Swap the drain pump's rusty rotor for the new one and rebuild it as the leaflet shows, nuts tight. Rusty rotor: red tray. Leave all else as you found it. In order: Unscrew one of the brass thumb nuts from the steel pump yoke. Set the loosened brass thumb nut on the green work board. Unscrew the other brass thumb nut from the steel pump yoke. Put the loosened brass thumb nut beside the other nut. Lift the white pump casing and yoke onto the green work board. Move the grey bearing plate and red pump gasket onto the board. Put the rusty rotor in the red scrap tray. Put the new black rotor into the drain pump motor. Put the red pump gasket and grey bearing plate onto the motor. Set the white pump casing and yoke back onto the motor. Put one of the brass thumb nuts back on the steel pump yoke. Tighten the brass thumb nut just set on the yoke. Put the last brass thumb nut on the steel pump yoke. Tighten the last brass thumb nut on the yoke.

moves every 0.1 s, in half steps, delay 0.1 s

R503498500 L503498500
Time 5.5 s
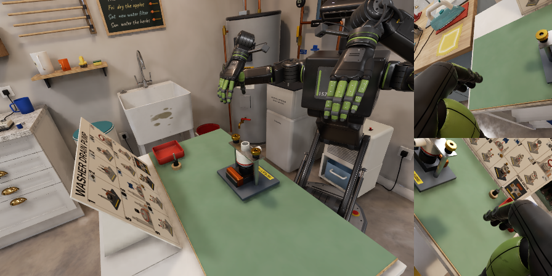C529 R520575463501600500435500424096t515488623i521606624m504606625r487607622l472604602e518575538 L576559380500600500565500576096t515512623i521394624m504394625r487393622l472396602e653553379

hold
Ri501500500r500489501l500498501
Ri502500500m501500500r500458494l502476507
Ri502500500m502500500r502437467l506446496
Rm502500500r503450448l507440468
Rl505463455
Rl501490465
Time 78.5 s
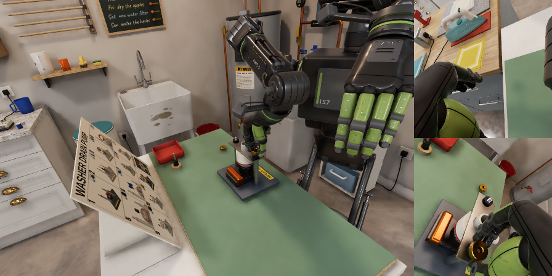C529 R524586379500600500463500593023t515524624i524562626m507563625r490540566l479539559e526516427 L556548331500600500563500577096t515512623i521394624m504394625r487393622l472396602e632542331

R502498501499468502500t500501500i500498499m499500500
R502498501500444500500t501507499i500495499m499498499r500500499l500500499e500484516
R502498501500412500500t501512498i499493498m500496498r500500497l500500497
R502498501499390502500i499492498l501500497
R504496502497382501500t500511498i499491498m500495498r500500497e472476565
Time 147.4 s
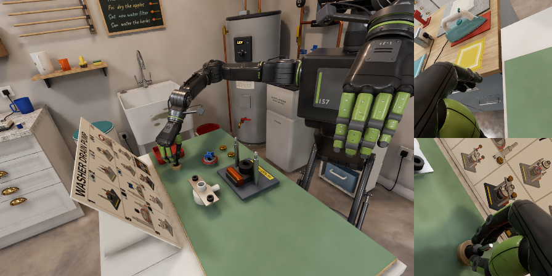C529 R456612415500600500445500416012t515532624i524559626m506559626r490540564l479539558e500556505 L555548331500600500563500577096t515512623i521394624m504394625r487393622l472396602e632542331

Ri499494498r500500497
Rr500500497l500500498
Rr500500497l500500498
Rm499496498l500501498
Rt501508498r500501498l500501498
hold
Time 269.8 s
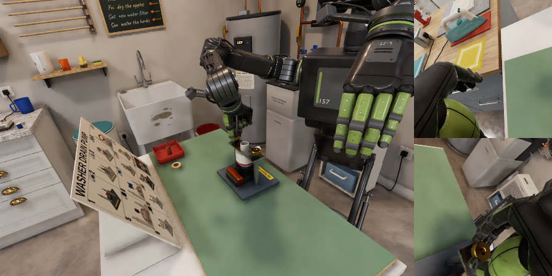C529 R511586402500600501541499591016t515529624i524559625m506563626r490540563l479539557e503529451 L555548331500600500563500577096t515512623i521394624m504394625r487393622l472396602e632542331

R504498502498574499500m499487494r500500497l501501498
R504496502498596499500r500500497l500500498e485504549
R502496501500606500500r500500497l500500498
R503496499500608500500t502523492i498489496m500486494l500500498e476528578
R502496501499610497500t502525491i498487495m500484493r500501498l500501498
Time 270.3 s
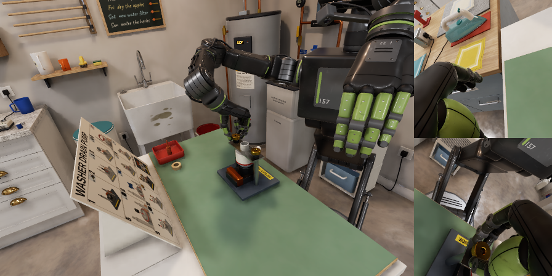C529 R512586403499600501593500536016t515530624i524559625m506563626r490540559l479540553e500530461 L555547331500600500563500577096t515512623i521394624m504394625r487393622l472396602e632542331

R500496500499610497500t502528489i497485494m499483492
R500494500498608499500t503529488m499482491r499501499l500501499e497522598
R500494500497608501500m499481491r499501499l500501499
R498494499498608499500
R498494499498604499500
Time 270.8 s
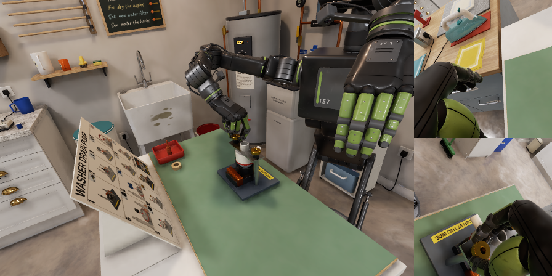C529 R513587403500600501580501440016t515531624i524559625m508564626r490541557l478542551e497537486 L556548331500600500563500577096t515512623i521394624m504394625r487393622l472396602e632542331

R500494500497596501500t503528489r500502499
R500492500497588501500e518490546
R500494500500584500500
R500494500500582500500
R502494501499580502500e502494501
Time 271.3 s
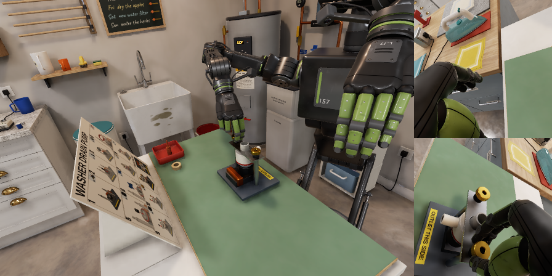C529 R513587402501600501507501400016t515531624i524559625m508564626r490543556l478542551e501536501 L555548331500600500563500577096t515512623i521394624m504394625r487393622l472396602e632542331

R501494503501570503500e495500488
R499494502500558500500
R501494503502546501500
R501494503501542503500
R501496503501542503500
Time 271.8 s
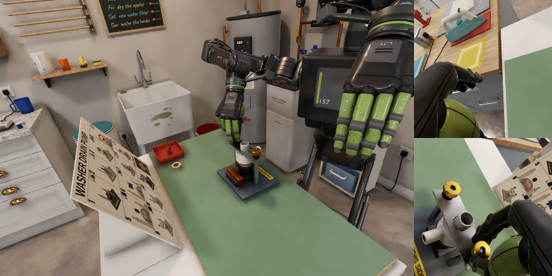C529 R512587402501600500453500412016t515531624i524559625m508564626r490543556l478542551e501534499 L555548331500600500563500577096t515512623i521394624m504394625r487393622l472396602e632542331

R500496504502542501500
R500496504502542501500e505464462
R501496503502544501500
R500496504502544501500
R502496505502542501500
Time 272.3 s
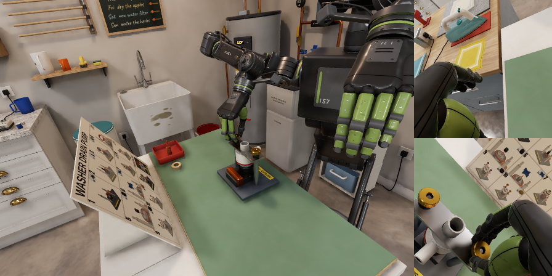C529 R512587401500600499420500440016t515531624i524559625m508564626r490543556l478542551e502524488 L555548331500600500563500577096t515512623i521394624m504394625r487393622l472396602e632542331

R502496505503542499500
R502498505503542499500
R502498505502544501500e513470450
R502498505502544501500
R502498505503536499500
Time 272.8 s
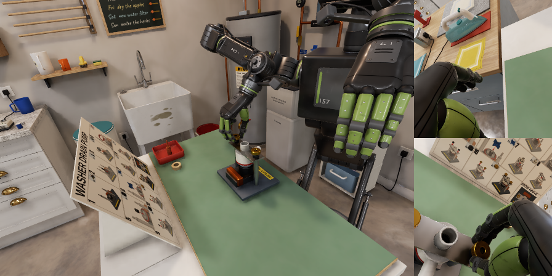C529 R512586401500600499404500471016t515531624i524559625m508564626r490543556l478542551e504519478 L555548331500600500563500577096t515512623i521394624m504394625r487393622l472396602e632542331

R502498505503524499500t505528489
R502498505503518499500
R503498506502516501500
R503498506502514501500
R503498506503514499500
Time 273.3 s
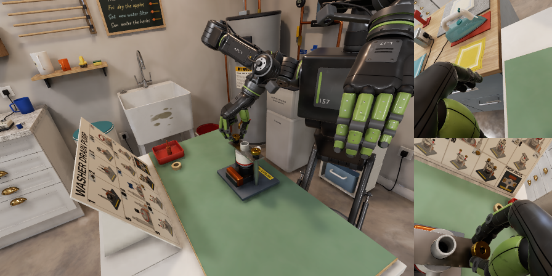C529 R512586401500600499400500491016t514530624i524559625m508564626r490543556l478542551e506516471 L555548331500600500563500577096t515512623i521394624m504394625r487393622l472396602e632542331

R503498506503514499500
R503498506502514501500m497480490
R503498506502514501500
R503498504500500500500
hold
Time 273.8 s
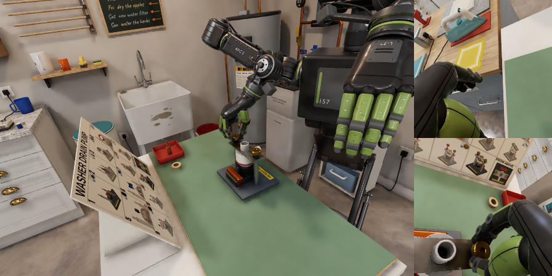C529 R512586401500600499400500503016t514530624i524559625m507564626r490543556l478542551e507515468 L555548331500600500563500577096t515512623i521394624m504394625r487393622l472396602e632542331

hold
hold
hold
R503496506503514499500
R502496508504528500500t506529488
R503498506504536500500
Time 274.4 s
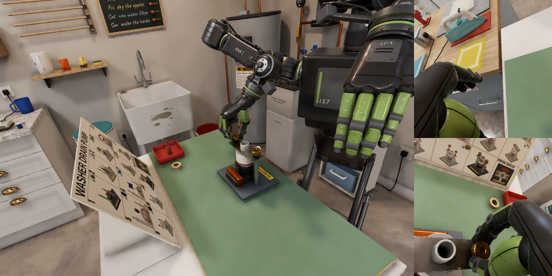C529 R512586401500600499400500504016t515530624i524559625m507564626r490543556l478542551e506515468 L555548331500600500563500577096t515512623i521394624m504394625r487393622l472396602e632542331

R503498506503540499500
R504498509503532499500
R504498509503522499500
R503498504500494500500
hold
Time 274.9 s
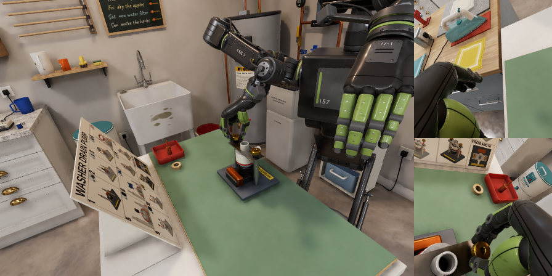C529 R511586401500600500405500532016t514530624i524558625m508564626r490543556l478542551e508514462 L555548331500600500563500577096t515512623i521394624m504394625r487393622l472396602e632542331

hold
hold
hold
R503498504503516499500
R503498506503530499500
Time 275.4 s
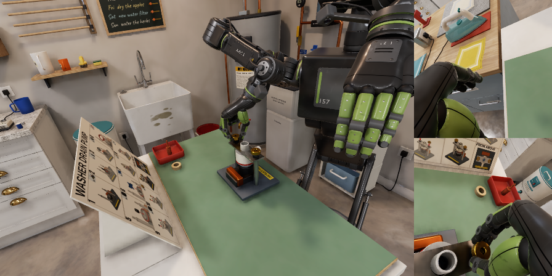C529 R511586401500600499403500526016t514530624i524558625m507564626r490543556l478542551e508515462 L555548331500600500563500577096t515512623i521394624m504394625r487393622l472396602e632542331

R503498506504538500500
R503498506503536499500t509530488
R505498507503524499500
hold
hold
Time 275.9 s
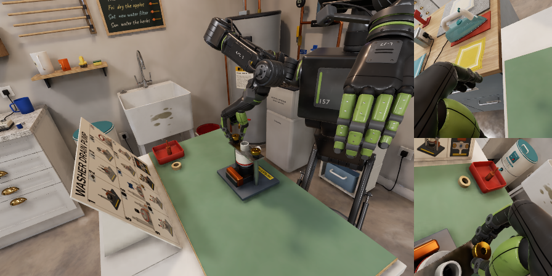C529 R511586401500600500414500551016t512530624i524557625m508564626r490543556l478542551e509514457 L555548331500600500563500577096t515512623i521394624m504394625r487393622l472396602e632542331

Rt512530488i497488495m497479490
R504498502500500500500
hold
Ri497487495m502481492
hold
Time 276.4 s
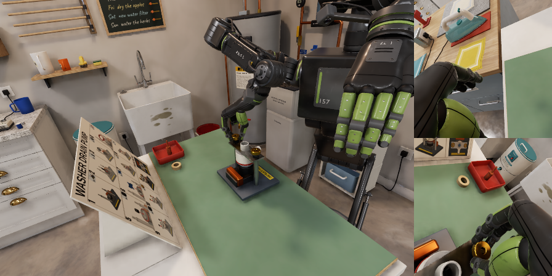C529 R511586401499600500414500551015t513530624i524558625m503562625r490543556l478542551e509514457 L556547331500600500563500577096t515512623i521394624m504394625r487393622l472396602e632542331

Ri497485494m501483492
Rm499481491
R500498500
R502498501500500500500
hold
hold
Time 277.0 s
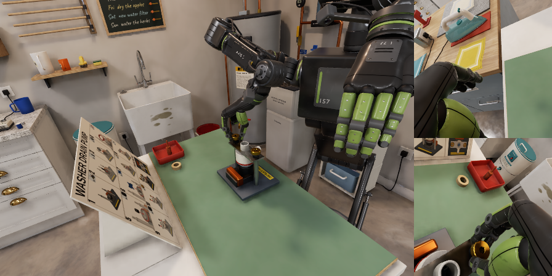C529 R512586402500600500414500551015t515530624i526558625m505562626r490543556l478542551e509515456 L555548331500600500563500577096t515512623i521394624m504394625r487393622l472396602e632542331

hold
Rt509528489m500483492
R502498501500500500500t504514496i497493497m500491496
R504498502500498500500t500499500i500501500m500500501
R504498502500500500500t500498500i500502500m500502500
R503494504t501496500i500504500m500504500
R503478504500500500500t501490500i500514500m500511499r500499502l500499502
R503460504500488500500t501478500i499527499m501524499r500497504l501498503
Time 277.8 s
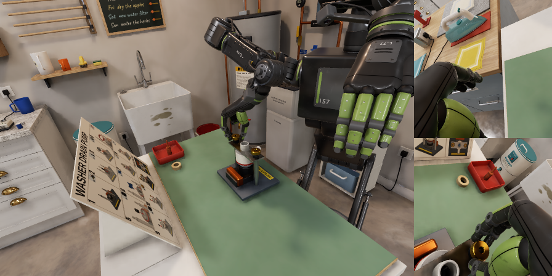C529 R512586402500600500414500550023t514526624i526563625m505566626r490543556l478542551e509514457 L555548331500600500563500577096t515512623i521394624m504394625r487393622l472396602e632542331

R503448506500462500500t500471500i499533499m501530499r500498506l501497504
R505444512500434500500t500470498i498529499m501530499r500499504l500499505
R503440515499410502500e488502594
R504438518499396502500r500500502l500500503e485518612
R507438529499392502500i500503500r500500502e481544628
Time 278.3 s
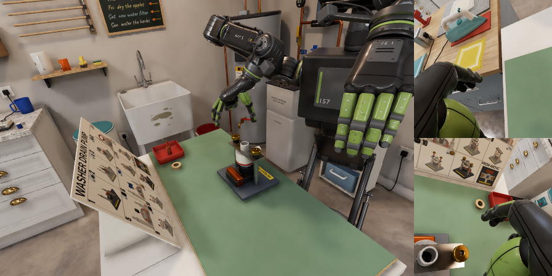C529 R512572404500600500400500498096t515489623i524604625m506605625r490540562l478539557e508513471 L556547331500600500563500577096t515512623i521394624m504394625r487393622l472396602e632542331

R511444542499392502500t500499500r500500502e482570631
R512448559498394504500r500500502l501500501e491588631
R515452569498396504500r500500502
R516460568501406503500
R513466559501420503500i500502499
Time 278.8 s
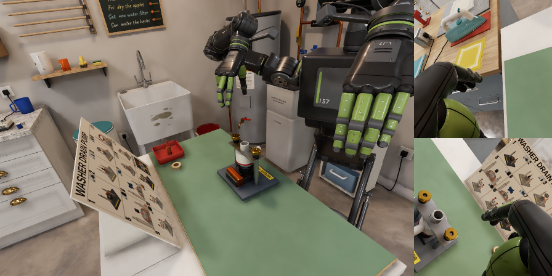C529 R515558418500600500445500416096t515487623i524604625m506606625r490540566l479539559e505531506 L555548331500600500563500577096t515512623i521394624m504394625r487393622l472396602e632542331

R510474544502440501500
R509480530500458500500
R506490514501478498500
R504496505
hold
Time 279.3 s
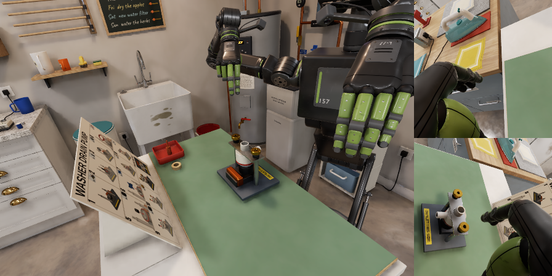C529 R516553426500600500484500401096t515487623i524602626m506606625r490540566l479539559e506543515 L555548331500600500563500577096t515512623i521394624m504394625r487393622l472396602e632542331

R504498500502500501500
hold
hold
hold
hold
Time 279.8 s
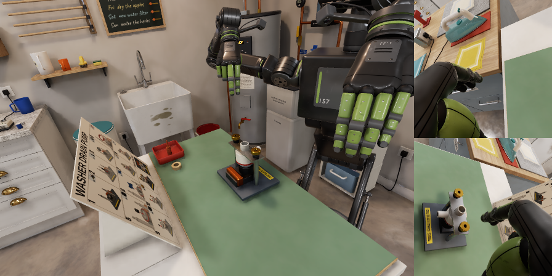C529 R516553426500600501484501401096t515487623i524602626m506606625r490540566l479539559e506543514 L555548331500600500563500577096t515512623i521394624m504394625r487393622l472396602e632542331

hold
hold
hold
hold
hold
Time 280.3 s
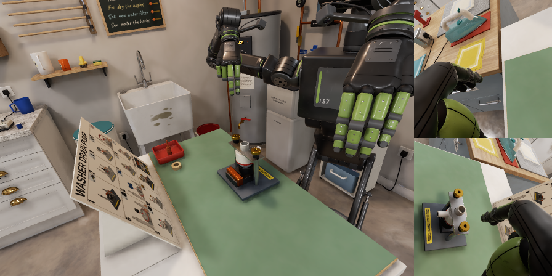C529 R516553426500600501484501401096t515487623i524602626m506606625r490540566l479539559e506543514 L555548331500600500563500577096t515512623i521394624m504394625r487393622l472396602e632542331

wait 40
Ri500503499
done
